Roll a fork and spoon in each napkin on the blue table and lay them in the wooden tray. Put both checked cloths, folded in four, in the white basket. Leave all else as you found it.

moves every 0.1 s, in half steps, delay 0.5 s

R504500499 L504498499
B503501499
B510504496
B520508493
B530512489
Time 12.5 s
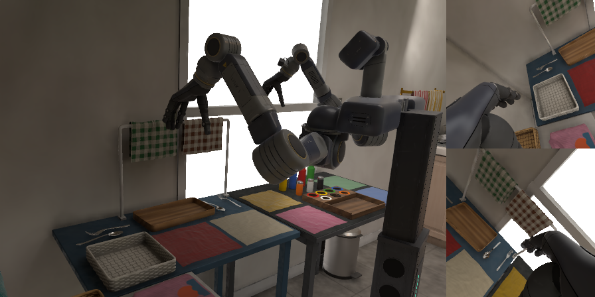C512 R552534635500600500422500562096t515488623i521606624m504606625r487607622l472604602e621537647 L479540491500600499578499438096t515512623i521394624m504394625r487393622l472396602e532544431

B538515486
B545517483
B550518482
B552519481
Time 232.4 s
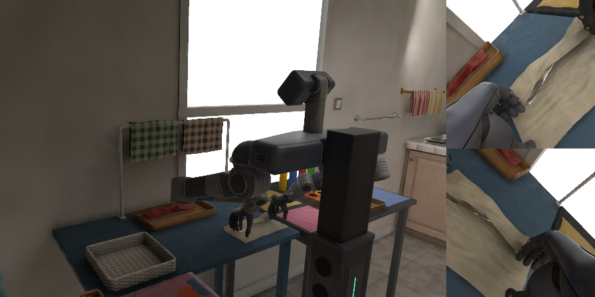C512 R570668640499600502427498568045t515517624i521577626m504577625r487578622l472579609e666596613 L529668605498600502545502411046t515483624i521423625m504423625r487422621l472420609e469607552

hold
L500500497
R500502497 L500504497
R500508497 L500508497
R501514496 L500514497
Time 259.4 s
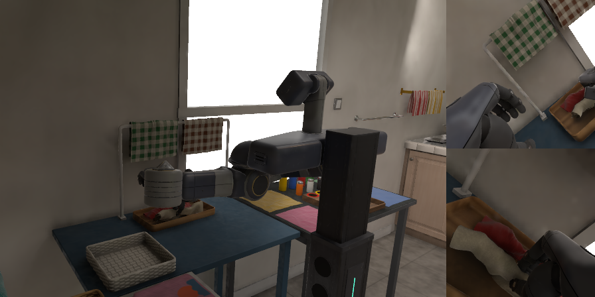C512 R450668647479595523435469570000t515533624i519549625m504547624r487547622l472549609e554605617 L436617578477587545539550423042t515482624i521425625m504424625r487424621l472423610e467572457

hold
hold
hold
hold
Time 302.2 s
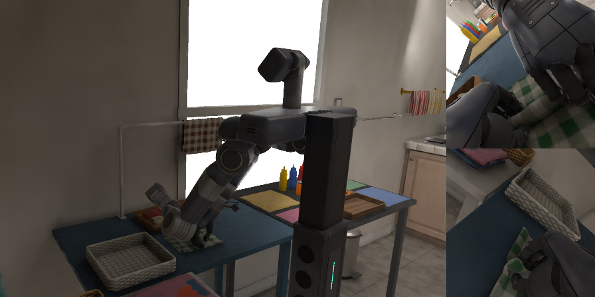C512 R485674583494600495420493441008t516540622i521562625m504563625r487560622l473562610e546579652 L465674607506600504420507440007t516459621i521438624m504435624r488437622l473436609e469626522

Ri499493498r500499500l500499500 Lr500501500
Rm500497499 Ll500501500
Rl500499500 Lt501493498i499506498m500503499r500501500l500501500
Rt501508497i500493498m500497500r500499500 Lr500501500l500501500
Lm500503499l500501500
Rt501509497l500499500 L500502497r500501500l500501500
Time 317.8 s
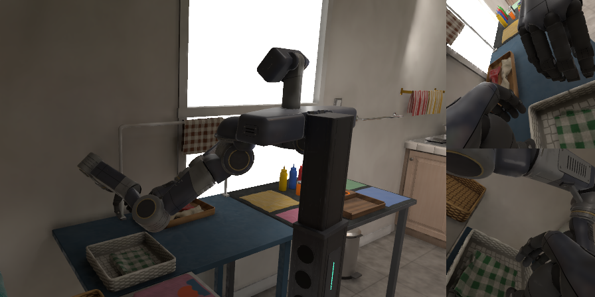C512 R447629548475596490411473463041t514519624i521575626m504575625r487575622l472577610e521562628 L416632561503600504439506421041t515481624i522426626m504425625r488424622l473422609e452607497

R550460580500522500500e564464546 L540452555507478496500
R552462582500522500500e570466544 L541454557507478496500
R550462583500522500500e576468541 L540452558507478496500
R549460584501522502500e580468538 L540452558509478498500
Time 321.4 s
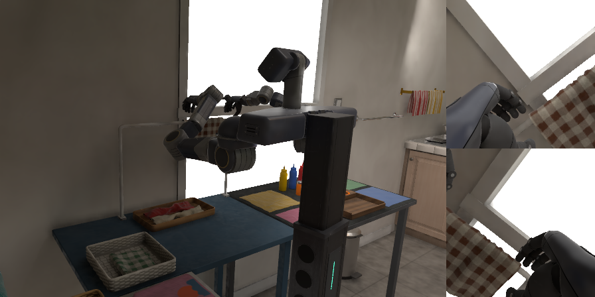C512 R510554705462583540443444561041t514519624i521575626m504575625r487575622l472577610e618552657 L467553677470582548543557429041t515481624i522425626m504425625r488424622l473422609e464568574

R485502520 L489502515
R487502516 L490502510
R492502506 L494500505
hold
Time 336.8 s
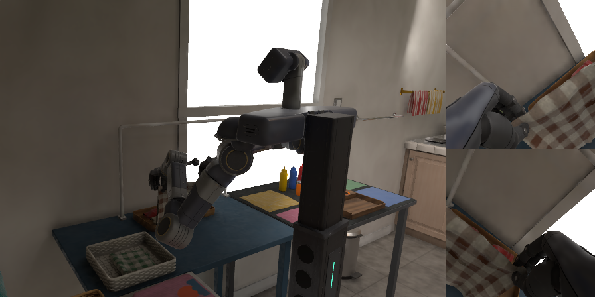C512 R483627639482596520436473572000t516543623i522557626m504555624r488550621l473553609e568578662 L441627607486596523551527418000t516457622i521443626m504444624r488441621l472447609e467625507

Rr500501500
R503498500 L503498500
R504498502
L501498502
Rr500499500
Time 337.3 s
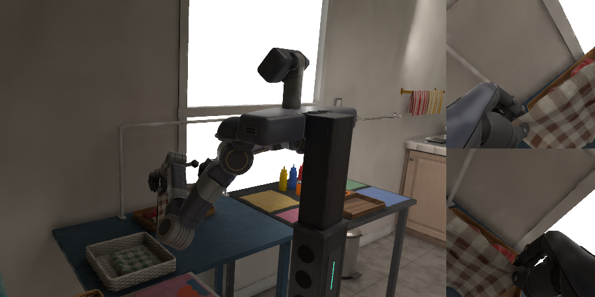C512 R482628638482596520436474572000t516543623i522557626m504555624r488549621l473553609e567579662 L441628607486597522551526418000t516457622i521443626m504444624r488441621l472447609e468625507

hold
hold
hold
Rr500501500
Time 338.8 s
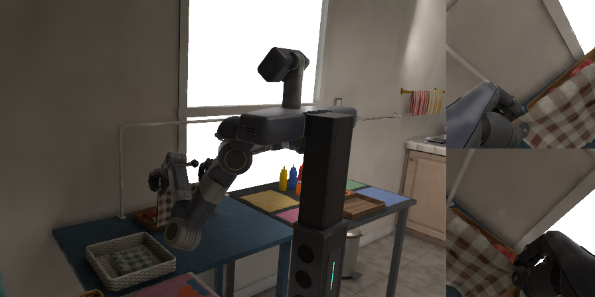C512 R483628639482596520436473572000t516543623i522557626m504555624r488549621l473553609e568579662 L441628607486597522551526418000t516457622i521443626m504444624r488441621l472447609e477631513

R503504497r500499500 L502504496
R503512497 L503514495
R503520495 L502520493
R506526492 L505524493
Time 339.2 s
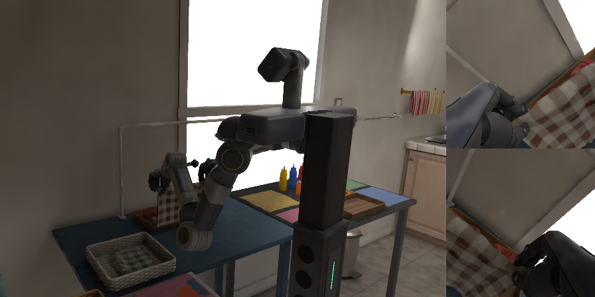C512 R483628639482596520436473572000t516543623i522557626m504555624r488549621l473553609e568579662 L441628607486597522551526418000t516457622i521443626m504444624r488441621l472447609e483634518

R508528491r500501500 L508528491
R510530490e500514497 L508530488
R513530484e497512497 L513530484
R518530478 L518530478501500502500
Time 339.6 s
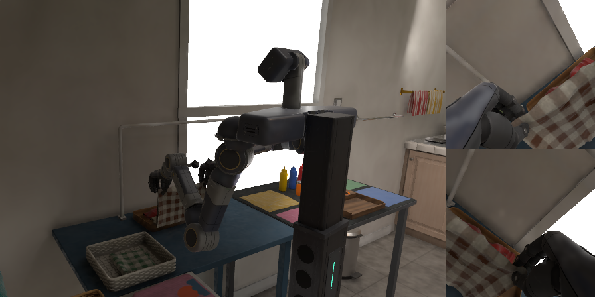C512 R483630639482596520436473572000t516543623i522557626m504555624r488549621l473553609e568580661 L441630607486597522551526418000t516457622i521443626m504444624r488441621l472447609e489636520

R521532472r500499500 L521530472
R525532467501500502500 L525532467501500502500
R528532464 L525532464
R528534464501500502500e492522491 L526534466501500502500
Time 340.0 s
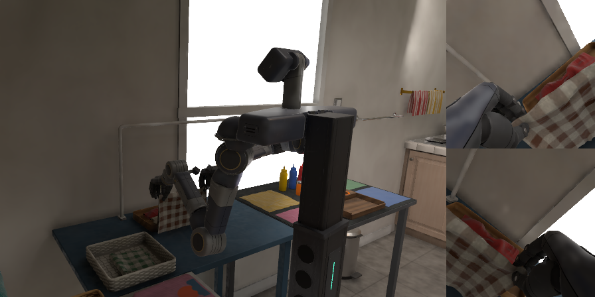C512 R484636637482596520436474572000t516543623i522557626m504555624r488550621l473553609e568584661 L443636605486597522551526418000t516457622i521443626m504444624r488441621l472447609e497638517

R526536466r500501500 L526536466
R526536466501500502500 L526536463
R526536466 L526536463501500502500
R528536464 L526536466
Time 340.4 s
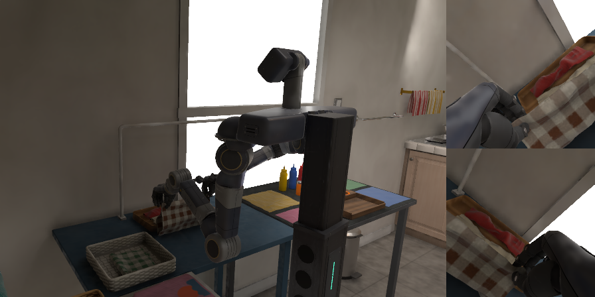C512 R488643631482596520436473572000t516543623i522557626m504555624r488549621l473553609e567588659 L447642600486596523551527418000t516457622i521443626m504444624r488441621l472447609e508640514

R529536466503500500500r500499500e489526483 L526536466
R528534464e488524482 L526534463501498502500
R526532466e489526480 L526534463
R526532466501500502500e492528481 L526532466503500500500
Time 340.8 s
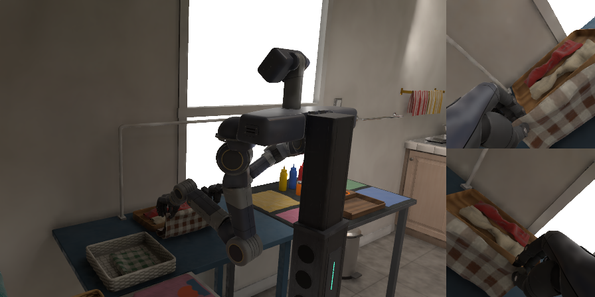C512 R494650624481596521436471571000t516543623i522557626m504555624r488550621l473553609e566594656 L452650592485596524551528418000t516457622i521443626m504444624r488441621l472447609e525639511

R525530467r500501500e493528479 L525530467e531480472
R524526470e493526479 L523526468e525480464
R523522471 L523524468e523480468
R523520471 L521520469e519480466
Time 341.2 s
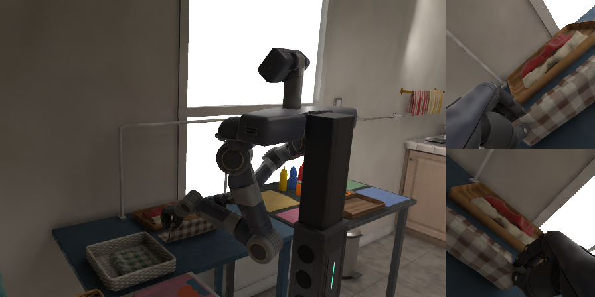C512 R499658616480595522436470571000t516543623i522557626m504555624r488549621l473553609e564600653 L458658585484596525551530419000t516457622i521443626m504444624r488441621l472447609e540634508

R520516473r500499500 L520516473e515482467
R518514475 L517514476
R516510479 L516512479
R514508483 L514508483
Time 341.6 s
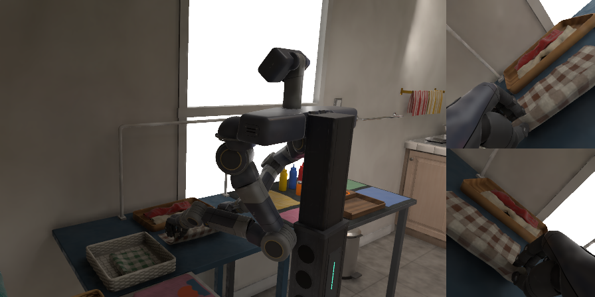C512 R505665610479595523437469571000t516543623i522557626m504555624r488549621l473553609e562606648 L463665578484595526550531419000t516457622i521443626m504444624r488441621l472447609e549629503

R510504490r500501500 L508504488
R505502496
R502500499
hold
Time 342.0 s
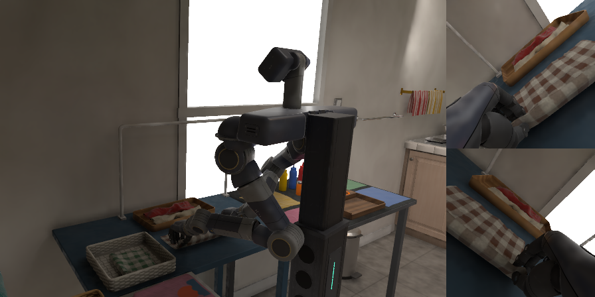C512 R509669603479595523436469571000t516543623i522557626m504555624r488549621l473553609e561611644 L468669571484595526551531419000t516457622i521443626m504444624r488441621l472447609e553624496

Rr500499500
Rt501512496i499491497m500498500r500501500l500501500 Lt501490496i500510496m500503499l500499500
R502498499499500498500t500504498i499495498m500500501r500503500l500503500 L502498499497500500500t500497499i500506498m500501500r500501500l500497500
R503500497496500495500t500490501i499505499m500508501r500511500l499511501 L503498497495500497500t499511502i500495500m500494501r500495501l500491500
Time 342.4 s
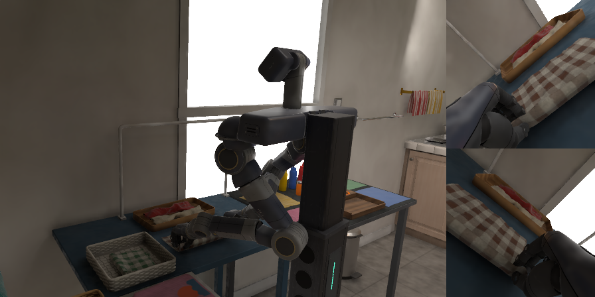C512 R511670601479595523436469571000t516543623i522557626m504555624r488549621l473553609e561612643 L469670570484595526551531419000t516457622i521443626m504444624r488441621l472447609e554623495

R503500497492500494500t499489501i499505500m500506501l500510500 L503498497493500495500m500495501r500497501l500493500
R503498497492500494500t500485502i499508500m500509501r500509500l500509500 L503500497491500495500t499517502i500490500m500491500r500493501l500490500
R502498496492500494500t500487501i500510501m500509501r500510501l501508500 L503500497491500495500t500513501i500491500m500491500r500493500l500492500
R505500493492500494500t500492500m500507500r499509501l500508500 L505500493491500495500t500508500m500493500l500491500
R507502489492500494500t500499500i500502500m500501500r499504500l500502500 L508500491492500494500t500500499i500499500m500499500r500499500l500497500
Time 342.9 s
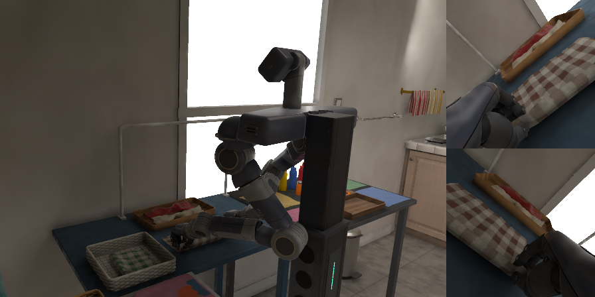C512 R511670601480595522436470571000t516543623i522557626m504555625r488551621l473554609e561612643 L469670570484595525551530419000t516457622i521443626m504443625r488441621l472446609e554623495

R511502485492500494500t500498500i500502500m500502500r500504500l500503500 L511502485492500494500t500501500i500499500m500499500r500498500l500496500
R514502483492500494500t500501500i500499500m500499500r501500500l500499500 L514502483492500496500t501500500r500499500l500499500
R513502481495500494500t500498500i500502500m500502500r500503500l500503500 L516502482492500496500t500502500i500498500m500498500r500498500l500497500e504496489
R513502481495500494500t499500500i500499500m500500499r499500500l500501500 L516502482493500495500i500499500m500499500l500499500e502496490
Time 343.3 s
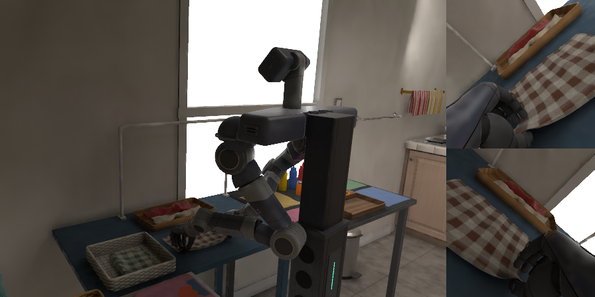C512 R511670601485598516435478573024t515527625i521566626m504567626r488564621l473567609e563612644 L470670569488598518552522417026t515474625i521433625m504433625r488433622l472433609e554624498

R512502483493500495500t500498500i500502500m500502500r500502500l500502500 L512502483493500495500i500499500m500499500r500499500l500498500
R510502487495500497500t500499500i500500499m501500500r500499500l500500499 L508502488495500497500t500501500i500499500m500499500r500499500
R506494492497500497500t500497500i500503500m500503500r500503500l500503500e496496501 L506494495t500502500i500498500m500498500r500498500l500498500
R503480497t500499500i500501500m500501500r500501500l500501500 L503480497499500498500i500499500m500499500r500499500
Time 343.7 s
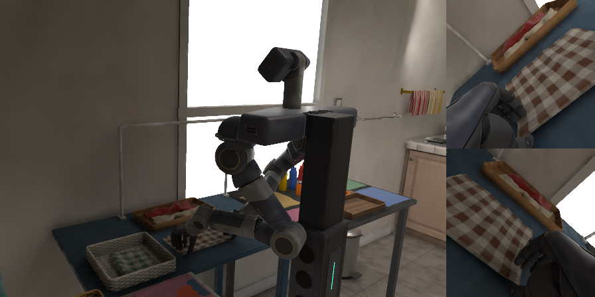C512 R514671598490599511434485574028t515525624i521568626m504568626r488569622l473570609e565612644 L472671566491599513553515416028t515475624i521432625m504432625r487431622l472429609e555624498

R500466500499500498500t500496500i500504500m500504500r500504500l500504500 L502466499499500498500t500504500i500497500m500497500r500497500l500497500
R502456499t500499500i500501500m500501500r500501500l500501500 L500454500499500498500t500501500i500499500m500499500r500499500l500499500
R503456500t500496500i500504500m500504500r500504500l500504500 L502454499t500504500i500496500m500496500r500496500l500496500
R502464499m500503500 L502464499
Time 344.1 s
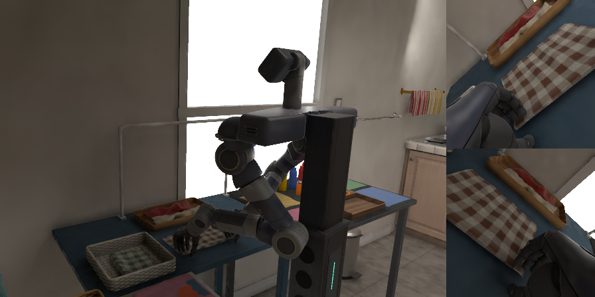C512 R516671594494600506434491574030t515524624i521569625m504569625r488569622l473571609e565614643 L474671563495600507553509416031t515476624i521430625m504430625r487430622l472427609e556623497

R502476499 L502478499
hold
hold
hold
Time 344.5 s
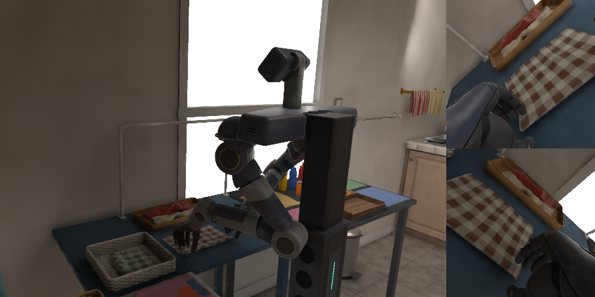C512 R516665594495600505433493574036t515522624i521572625m504572625r487573622l472575609e564613644 L474665563496600506553508416036t515479624i521428625m504428625r487427622l472425609e555623498

hold
R500500497
L500498497
hold
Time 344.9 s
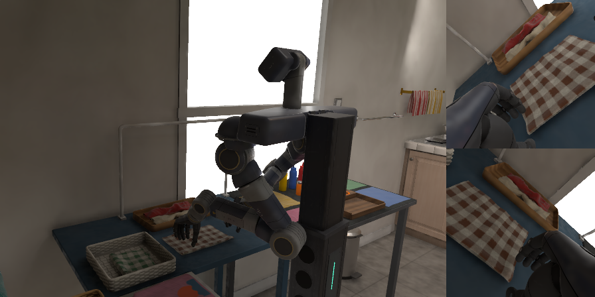C512 R516659594495600506433492574041t515519624i521575625m504575625r487575622l472577609e564612644 L475660562496600506553507416042t515481624i521425625m504425625r487424622l472422609e554624498

hold
R499500498500498500500 L502500499498502501500r500499500
R497498497500492500500t500491500i500509500m500508500r500509500l500507500 L498498504498506501500t500509500i500491500m500491500r500491500l500491500
R496496495499484498500t500489500i500511500m500511500r500511500l501509500 L495494509500510500500t500510500i500490500m500490500r500490500l500490500
R496494495499478498500m500509500e495470522 L495494512502512499500t500509500
R493492495500474500500 L493494514500514500500
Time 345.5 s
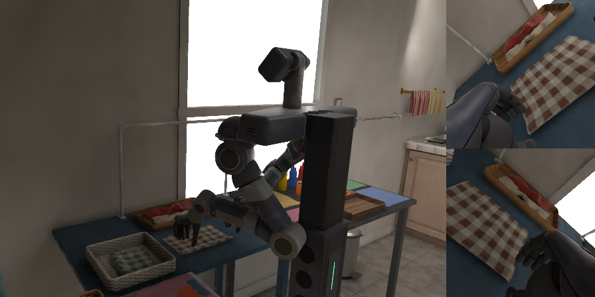C512 R516660594495600506433492574041t515519624i521575625m504575625r487575622l472577609e564612644 L474659562496600506553508416042t515481624i521425625m504425625r487424622l472422609e554624498

R492492494500470500500l500502500 L493492516500518500500
R489492493500468500500l499502500 L491492518499520498500
R489492493500466500500 L491492520500520500500
R488492492499464498500 L491492523500522500500
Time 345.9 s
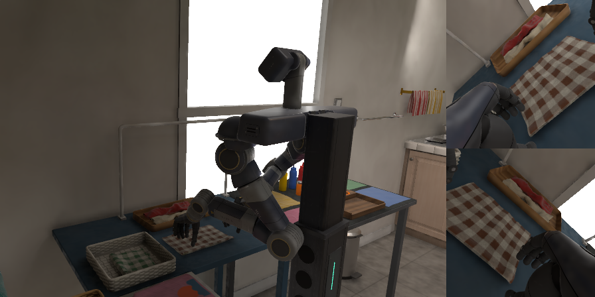C512 R515659594495600505429493570054t514513625i521582626m504581626r487582622l472583609e564611645 L474659563496600506549507413054t515488624i521418626m504418625r487418622l472414610e551626498

R486492493499462498500e499446527 L491492523500524500500
R485492491500462500500e498444525 L489492525500526500500
R485496491500464500500e498450520 L490494526500526500500
R484498493499466498500e498452517 L492494528500528500500
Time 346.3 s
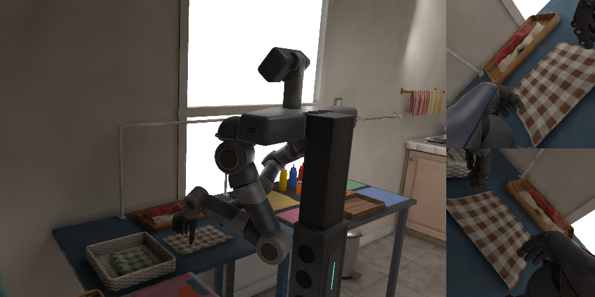C512 R513658593494600504415493553062t514508624i521585625m504585625r487586622l473588609e563603651 L472658567497600506538507408062t515492624i521415625m504415625r487415622l472412609e543631501

R484498493499468498500e496454514 L494496528499528498500
R481498492500470500500e490454510 L493496529497528500500
R480502491500470500500e485458504 L494498531498530501500
R480504491499468498500e488458505 L494498531500530500500
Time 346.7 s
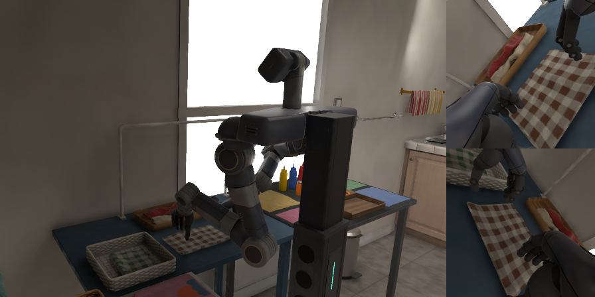C512 R510656591494600502403494524062t514508624i521586625m504585625r487586622l472588609e563589657 L469656574499600506518506402062t515492624i521415625m504415625r487414622l472412609e529637506

R478506492500470497500 L498500533500532500500
R478504492500472497500 L500502534500532500500
R477506491499474498500 L501504536498532501500
R478506492500474500500 L502504537498532501500
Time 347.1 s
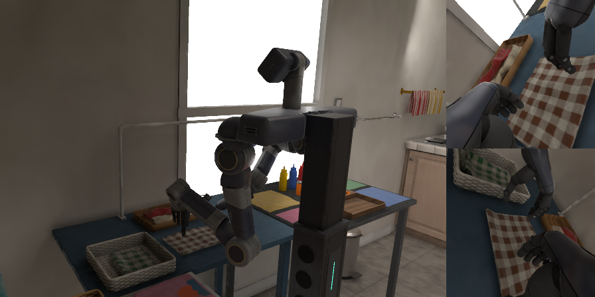C512 R505656589495600500400495499062t514508624i521586625m504585625r487586622l472588609e560579659 L467655580500600505497505400062t515492624i521415625m504415625r487414622l472412609e517640512

R481506492500476500500 L505506537498532501500
R482506494500480500500 L506506536498530501500
R482508494500482500500 L508508535498528501500
R485510494500482500500 L510508534500528500500
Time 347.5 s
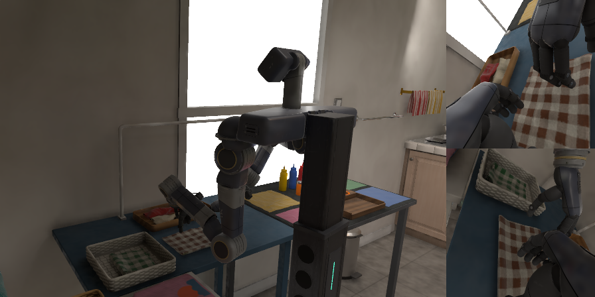C512 R501658588497600500402497479062t514508624i521586625m504585625r487586622l472588609e557573659 L467656587501600504476504403062t515492624i521415625m504415625r487414622l472412609e509640516

R488510495500484500500 L509510529500526500500
R489510496500486500500 L506510526500524500500
R490510498500488500500 L508510522501520502500
R490512498500490500500 L508510519501518502500
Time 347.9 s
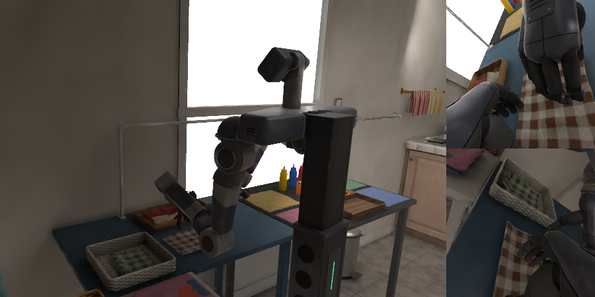C512 R496659586498600499407498462062t514508624i521586625m504585625r487586622l472588609e551567657 L467657595501600502453502412062t515492624i521415625m504415625r487414622l472412609e499638523

R492514496500490500500 L508512516500516500500
R493514498500490500500 L506516513500516500500
R493514498500492500500 L506520511500514500500
R495512497500494500500 L506518511500510500500
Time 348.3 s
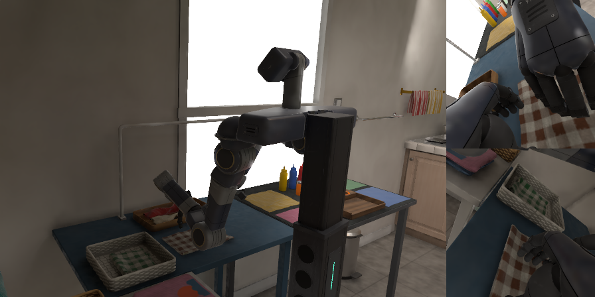C512 R493662586498600499414498450062t514508624i521586625m504585625r487586622l472588609e545563653 L469660602501600501435502424062t515492624i521415625m504415625r487414622l472412609e492636529

R497512497500496500500 L505518509500508500500
R497512500501496502500 L505516506501508502500
R499510498 L505514506501508502500
R499506498500498500500 L504512505500506500500
